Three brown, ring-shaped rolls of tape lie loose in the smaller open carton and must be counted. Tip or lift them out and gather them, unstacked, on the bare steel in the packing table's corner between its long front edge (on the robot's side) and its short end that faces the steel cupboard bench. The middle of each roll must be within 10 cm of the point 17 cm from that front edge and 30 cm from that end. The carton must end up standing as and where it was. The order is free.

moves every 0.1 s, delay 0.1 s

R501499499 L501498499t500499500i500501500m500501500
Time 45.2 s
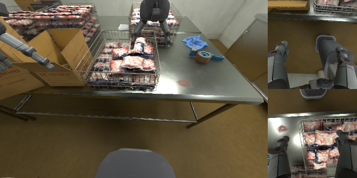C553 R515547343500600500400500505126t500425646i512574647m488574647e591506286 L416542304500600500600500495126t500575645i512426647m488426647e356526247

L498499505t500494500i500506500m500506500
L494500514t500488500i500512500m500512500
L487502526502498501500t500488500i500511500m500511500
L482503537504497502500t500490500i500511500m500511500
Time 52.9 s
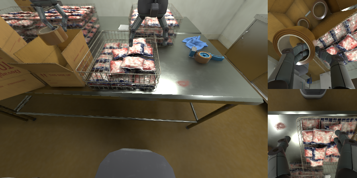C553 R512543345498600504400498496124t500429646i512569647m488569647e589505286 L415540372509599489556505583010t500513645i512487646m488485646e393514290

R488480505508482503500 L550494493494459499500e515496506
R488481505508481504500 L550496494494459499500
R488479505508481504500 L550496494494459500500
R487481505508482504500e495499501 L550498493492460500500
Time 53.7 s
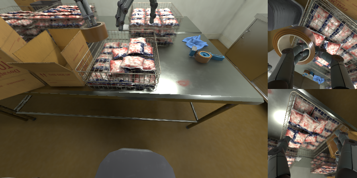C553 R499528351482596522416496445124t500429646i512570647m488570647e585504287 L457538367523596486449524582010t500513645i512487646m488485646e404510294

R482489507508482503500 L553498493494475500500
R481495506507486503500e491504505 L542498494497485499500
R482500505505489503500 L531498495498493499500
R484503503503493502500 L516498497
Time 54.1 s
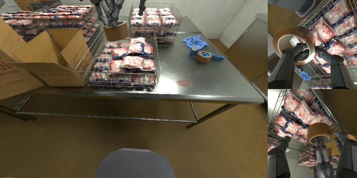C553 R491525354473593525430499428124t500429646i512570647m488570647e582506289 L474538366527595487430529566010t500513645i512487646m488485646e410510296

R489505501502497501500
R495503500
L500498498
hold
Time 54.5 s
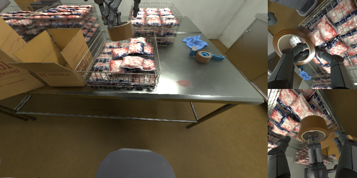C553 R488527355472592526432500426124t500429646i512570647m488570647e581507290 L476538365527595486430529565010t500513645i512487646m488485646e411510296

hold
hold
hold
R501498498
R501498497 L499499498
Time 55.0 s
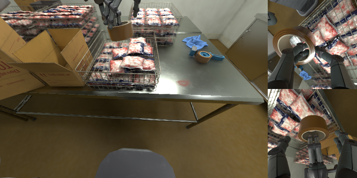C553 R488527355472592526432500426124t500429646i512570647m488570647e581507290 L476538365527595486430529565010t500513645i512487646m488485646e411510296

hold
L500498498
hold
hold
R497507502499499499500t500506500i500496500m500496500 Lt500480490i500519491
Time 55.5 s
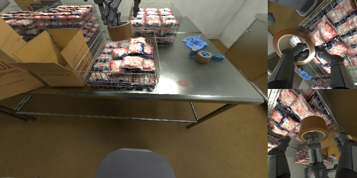C553 R488527355472592526432500426124t500429646i512570647m488570647e581506290 L475538365527595486430529565010t500513645i512487646m488485646e411510296

R493515505497499498500
R491521506497499498500i500496500m500496500
R493519505498500499500t500502500i500496500m500496500
R496514502t500502500e493505505
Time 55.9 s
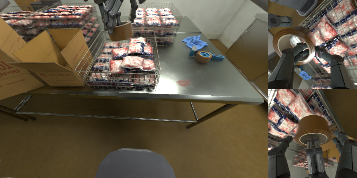C553 R485535357474594522433499426112t500435646i512564647m488564647e577510292 L476539365527595486430529565010t500513645i512487646m488485646e411510296

R499506500t500502500i500496500m500496500e495502503
R501501499500500500500t500503500m500497500e497501501
R501500498t500503500i500497500m500497500
Rt500503500i500497500m500497500
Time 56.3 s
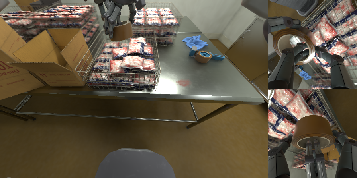C553 R484537358474594522433499426105t500438646i512560647m488560647e576510292 L475538365527595486430529565010t500513645i512487646m488485646e411510296

Rt500503500i500497500m500496500
Rt500503500i500496500m500501500
Rt500503500
Ri500501500
Rt500502500i500497500m500497500
Rt500512501i500489501m500489501
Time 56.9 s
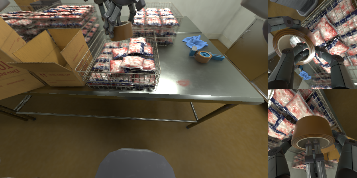C553 R484537357474594522433499426099t500443646i512558647m488559647e576510292 L475538365527595486430529565010t500513645i512487646m488485646e411510296

Rt500522500i500480501m500481501
Rt500525500i500479501m500480501
Rt500526499i500478500m500480501
Ri500478500 Lt500484493i500515493m500512495
R501497499 Lt500495498i500505498m500504499
Lt500501500i500499500m500499500
L501497498t500501500i500499500m500499500
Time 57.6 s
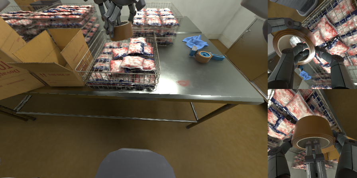C553 R484537358474594522433499426095t500444646i512556647m488557647e576510292 L475538365527595486430529565011t500514645i512486647m488484647e411510296

Lt500502500i500499500m500498500
R501497498 Lt500502500i500498500m500498500
R502499498 L500497499t500505500i500494500m500495500
R504510497 L498492500t500510500i500490500m500492500
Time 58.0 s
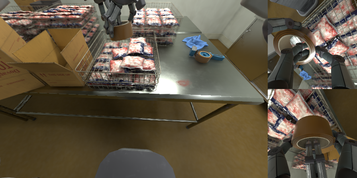C553 R484536357474594522433499426095t500444646i512556647m488557647e576510292 L476538365527595486430529565017t500517645i512484647m488482647e411510296

R510522496 L495487501i500492500m500494500
R527527496 L484485501t500505500m500496500
R546525497500501500500e542514495 L472488502
R561518499501504500500e551511487 L460494502501499502500
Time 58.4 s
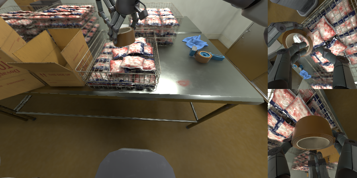C553 R491545357474594522433499426095t500444646i512556647m488557647e588515292 L471534366527595486430529565033t500526645i512476647m488476647e411509296

R568513500501507501500e553512482 L454501501501499503500e482501494
R571510501502512501500e552513478 L450505500501498505500e482500494
R569509501502516500500e546512476 L452507500500498506500e486500494
R570509501503519500500e543511474 L451508501500497506500e487502496
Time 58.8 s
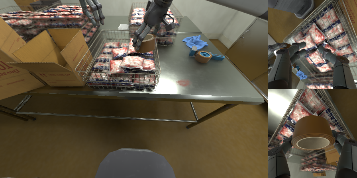C553 R518551358476593528424500435095t500444646i512556647m488557647e610519282 L452535368523597488428525564033t500526645i512475647m488475647e401508292

R570509501503520500500e540511471 L452507501501497506500
R568509501503520500500e534512473 L452507501501497507500
R569509501503521500500e531514473 L451507501501497507500
R569510501503521500500e528515473 L452507501501497507500
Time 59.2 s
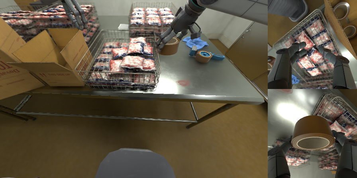C553 R547556359485592537409502459095t500444646i512556647m488557647e626524270 L431538369515598489423518561033t500526645i512475647m488475647e394509288

R568512501503521500500e525515473 L452508500501497507500
R567513502504521500500e522517475 L452510500501498507500
R567514502504520500500e519516475 L453513500500498507500
R567517502503520500500e516514477 L455517500501497507500
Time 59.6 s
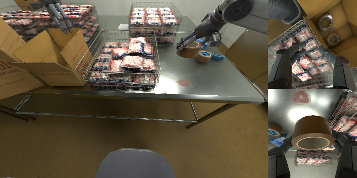C553 R575561360497589545401502488095t500444646i512556647m488557647e636531258 L411542370506599491420511558033t500526645i512475647m488475647e389510285

R567520502503521500500 L457523499501497507500
R565520502503521500500 L462528498501498506500
R562522502503520500500 L467534497500498505500
R556522502503518500500 L472540496
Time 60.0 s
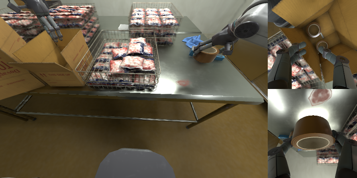C553 R603570362510588547402501517095t500444646i512556647m488557647e642538249 L394553370498600491417503555033t500526645i512475647m488475647e382514282

R546519502503515499500 L479542495500499502500
R540518501503513499500 L485546494e484522495
R537519501502511500500e502504495 L490547493e486522497
R541528501502509500500 L493548493e487522496
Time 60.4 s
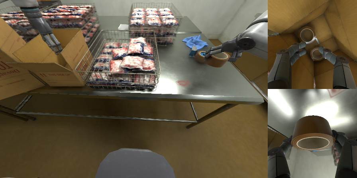C553 R622579363520586548407501537095t500444646i512556647m488557647e644542244 L386571368495599491416501554033t500526645i512475647m488475647e375522279

R544536503502508500500 L495546494e490521499
R537549501501506500500 L496543495e491523501
R522552500501503500500 L497536496
R510550499 L498528497
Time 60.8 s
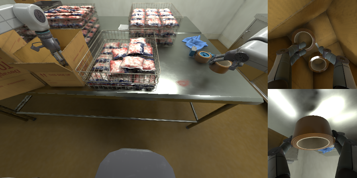C553 R638596364524585546411500546095t500444646i512556647m488557647e645546242 L384590366495599491416501554033t500526645i512475647m488475647e370530278

R502536499 L499518498
R499524498 L500512498
R499516498 L499509498
R499508499
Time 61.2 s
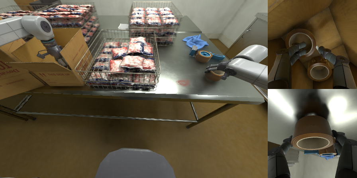C553 R639610364524585547412500547095t500444646i512556647m488557647e645548242 L384598366495599491416501554033t500526645i512475647m488475647e370532278

L500500499
hold
hold
hold
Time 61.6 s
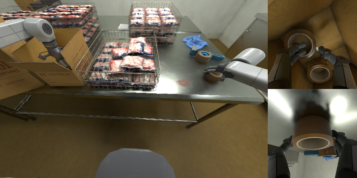C553 R639612364524585547412499547095t500444646i512556647m488557647e645549242 L384599366495599491416501554033t500526645i512475647m488475647e370532278

hold
hold
R500500499 L499498500
hold
L500498499
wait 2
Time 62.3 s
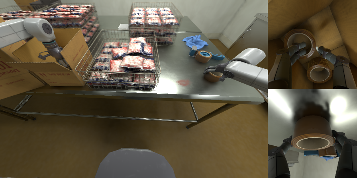C553 R640612364524585547412499547095t500444646i512556647m488557647e645549242 L384599366495599491416501554033t500526645i512475647m488475647e370532278

R500499499t500513501i500489501m500490501 L500506501t500496500i500506500m500505500
R501498500500500500500t500499500i500500501m500500501 L499514503
Ri500501500m500501500 L499520503t500496500i500506500m500505500
Rt500499500i500501500m500501500 L500519501t500496500i500506500m500505500
Rt500499500i500502500m500502500 L500514499t500496500i500506500m500505500
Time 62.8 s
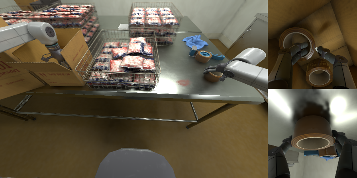C553 R640612364524585547412499547100t500442646i512558647m488559647e645549242 L383605367495599491416501554024t500522645i512481647m488480647e371535280

R500496498t500498500i500502500m500502500 L500508499t500496500i500506500m500505500
R500490498t500492500i500508500m500509500 L500503499501500500500t500496501i500506500m500501500
R499481498t500490500i500510500m500510500 Lt500496501i500506500
R498470498m500507500e499491502 Lt500500501i500503500
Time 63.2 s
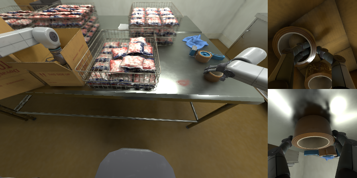C553 R640610364524585547412499547111t500437646i512564647m488565647e645548242 L383609368495600492416501554015t500517646i512487647m488484647e370536280

R495461497t500495500 Lt500492496i500507496m500508497
R485456496500499500500 Lt500483492i500514494m500515495
R474456495500497500500 Lt500477488i500518491m500519493
R468461496500495499500 Lm500516494
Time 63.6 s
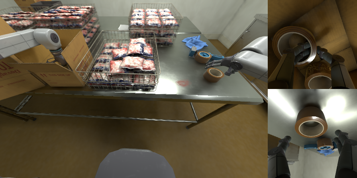C553 R636595364523585548411499546123t500430646i512570647m488570647e645545242 L383610368495600492416501554011t500516645i512489647m488486646e371536281

R466467497499494499500 Lt500483492i500514494m500512496
R469476497499493499500 Lt500484493i500513495m500511496
R472480498500493499500 L500497499
R472482497500492499500 L500488498
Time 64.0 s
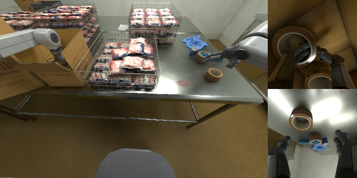C553 R623583363521585549407501538123t500430646i512570647m488570647e644543243 L383610368496600492416501554010t500515645i512489647m488486646e371536281

R467478497499489499500e497490508 L500476498
R462476496499486498500e495488511 L500460499
R456472496499484498500e494487514 L500447499
R453471495499483498500e493487515 L498437502t500483492i500517492m500514494
